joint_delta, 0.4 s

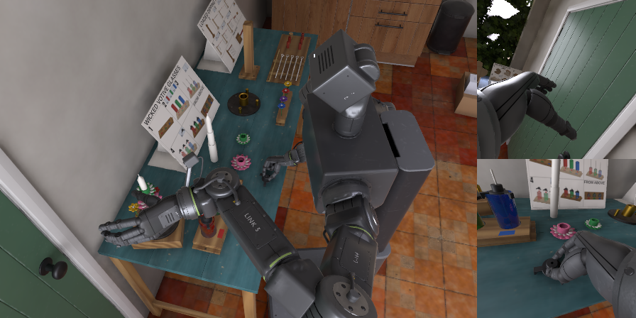R joints -58 8 7 117 -20 -12 87, 213 -276 825, 44 38 -81, 65 -76 0, 8, tips 13 24 104, 13 52 105, 5 37 54, -8 34 49, -18 33 45. L joints -29 124 53 130 38 -77 165, 540 234 1449, 91 -33 -26, -39 -90 -21, 81, tips 13 10 103, 18 -89 104, 3 -89 105, -11 -90 102, -24 -88 86. Torso joints 856. Base. Camera 298 611 2066, 2 -62 -78, -100 3 -5

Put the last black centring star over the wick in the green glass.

R469559496596510422536492t501512496i502488496m500501498r500500499l500500499 L499500500500499500501500 B500500500
